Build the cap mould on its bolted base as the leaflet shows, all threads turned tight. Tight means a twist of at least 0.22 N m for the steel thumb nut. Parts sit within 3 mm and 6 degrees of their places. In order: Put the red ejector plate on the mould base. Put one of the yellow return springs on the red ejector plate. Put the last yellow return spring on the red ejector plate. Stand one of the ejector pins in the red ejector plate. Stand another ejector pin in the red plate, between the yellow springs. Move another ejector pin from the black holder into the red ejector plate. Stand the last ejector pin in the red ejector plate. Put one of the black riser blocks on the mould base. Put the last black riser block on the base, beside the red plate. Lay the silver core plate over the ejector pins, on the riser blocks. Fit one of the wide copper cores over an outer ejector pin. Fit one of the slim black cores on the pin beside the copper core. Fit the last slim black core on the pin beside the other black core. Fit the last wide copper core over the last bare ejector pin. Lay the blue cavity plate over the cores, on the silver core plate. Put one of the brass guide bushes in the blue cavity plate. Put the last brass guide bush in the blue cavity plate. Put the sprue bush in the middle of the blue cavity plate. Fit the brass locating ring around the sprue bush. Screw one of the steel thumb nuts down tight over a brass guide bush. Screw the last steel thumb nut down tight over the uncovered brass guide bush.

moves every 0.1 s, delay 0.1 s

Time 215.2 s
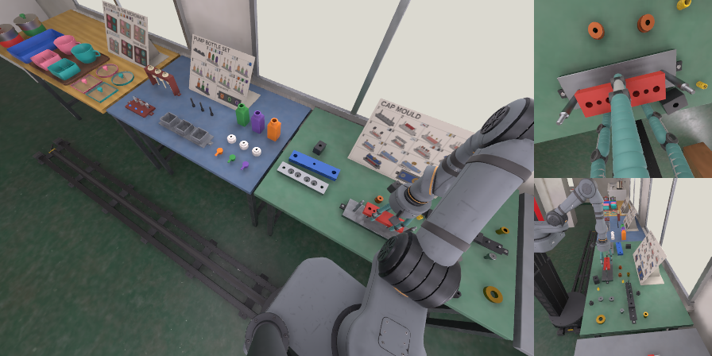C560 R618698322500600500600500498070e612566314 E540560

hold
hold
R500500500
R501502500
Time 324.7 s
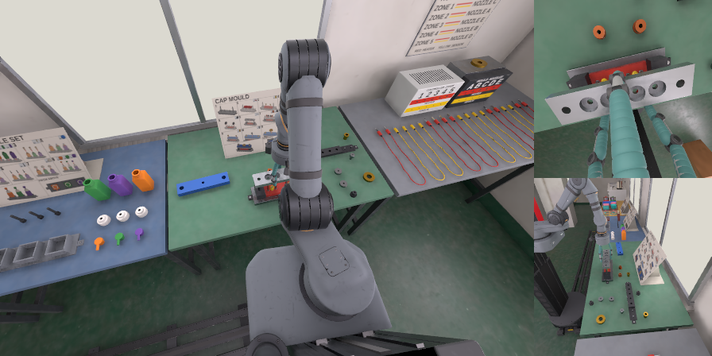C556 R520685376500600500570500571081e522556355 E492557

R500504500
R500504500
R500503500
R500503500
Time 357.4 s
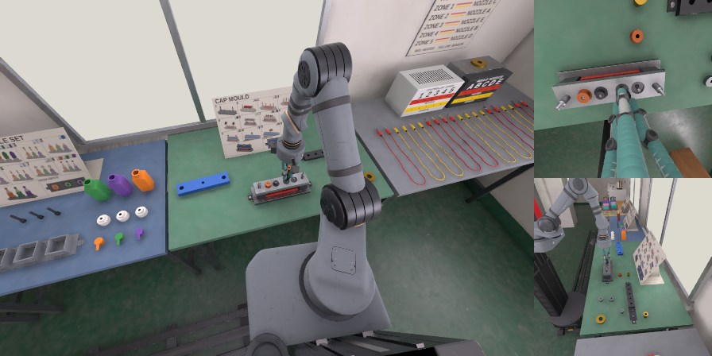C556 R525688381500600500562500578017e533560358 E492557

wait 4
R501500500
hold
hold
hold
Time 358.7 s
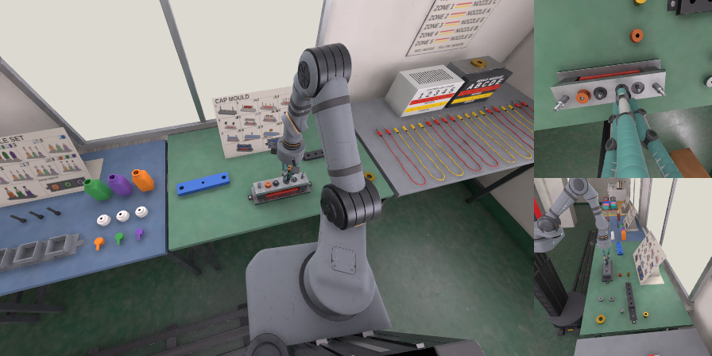C556 R525689381500600501562500578017e533561359 E492557

R500505500
R500505500
R500505500
R500506500
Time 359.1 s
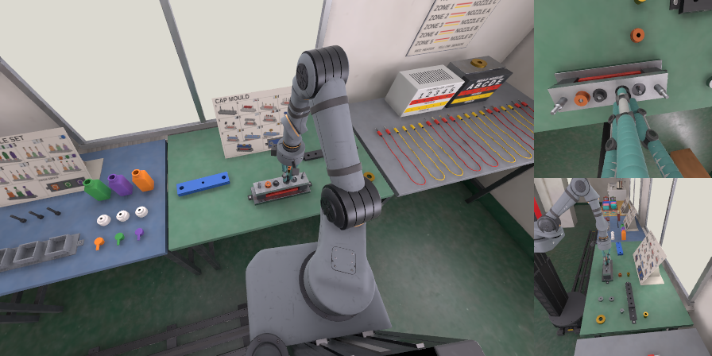C556 R525691381500600500562500578017e533563360 E492557

R500506500
R500505500
R500505500
R500505500
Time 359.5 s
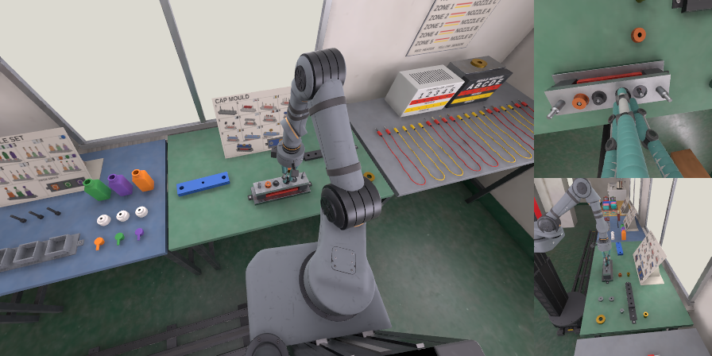C556 R525694381500600501562500578017e532565362 E492557

R500505500
R500505500
R500504500
R500503500
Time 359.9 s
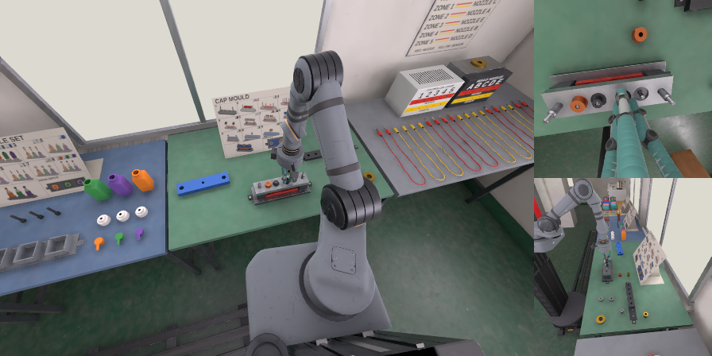C556 R525696381500600501562500578017e532566363 E492557

hold
hold
R500500500
hold
hold
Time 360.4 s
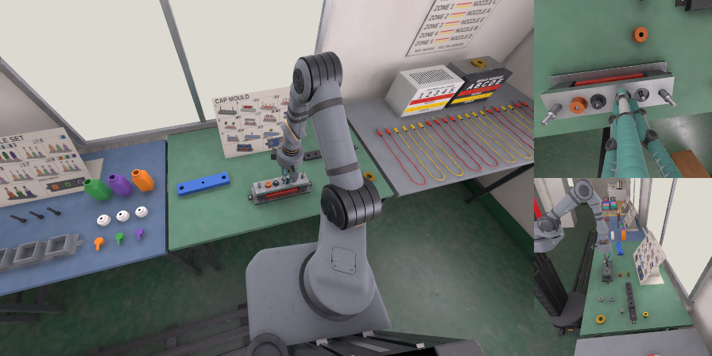C556 R525697381500600501562500578017e532567363 E492557

hold
R500500500500500500517
R500501500
hold
hold
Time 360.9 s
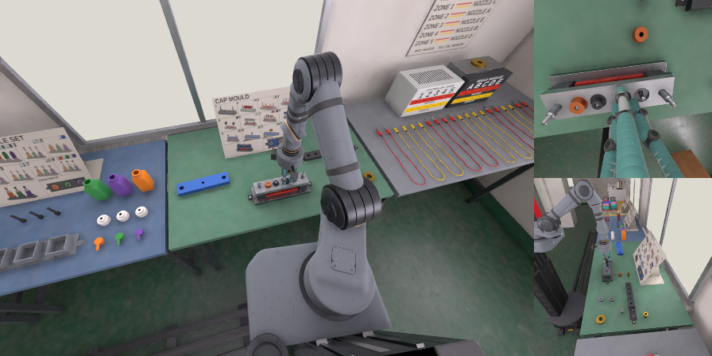C556 R525697381500600501562500578026e531567364 E492557

hold
hold
R500499500
R500495500
R500490500
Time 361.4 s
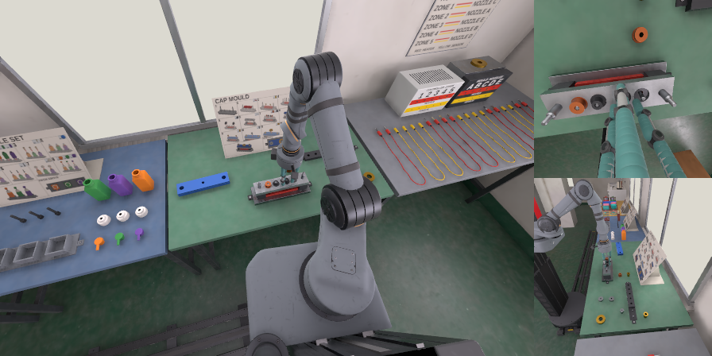C556 R525697381500600501562500578034e531567363 E492557

R501483502
R502482510
R505490526
R508500539499500500500
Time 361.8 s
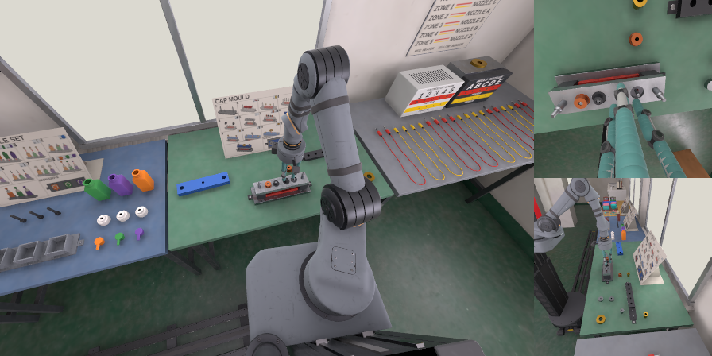C556 R526690384500600501562499578034e533563361 E492557

R509507546
R509512545
R508519537
R506524528
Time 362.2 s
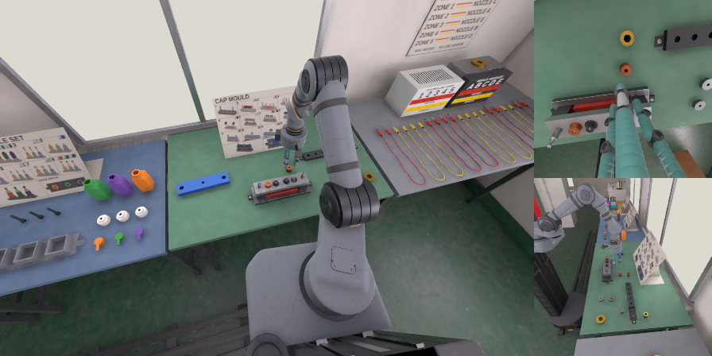C556 R529694403500600499562501578034e537571368 E492557

R503524517
R501520508
R500514502
R500509501
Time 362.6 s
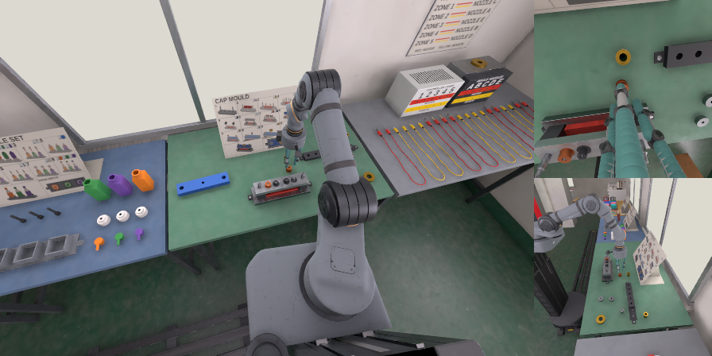C556 R530703409500600499562501578034e538582374 E492557

hold
hold
hold
R500505500500500500505
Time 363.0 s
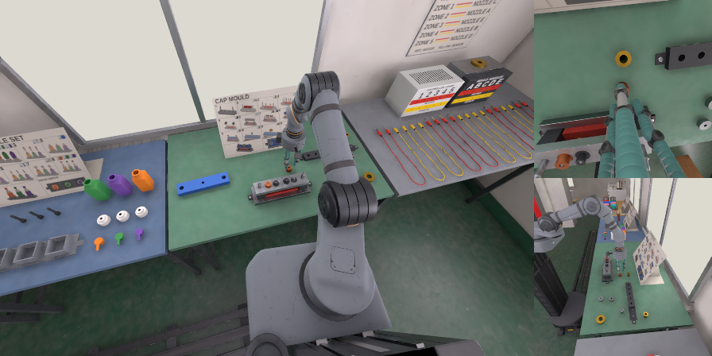C556 R530705409500600500562500578034e537584375 E492557

R500511501
R500516501
R500517501
R501514500
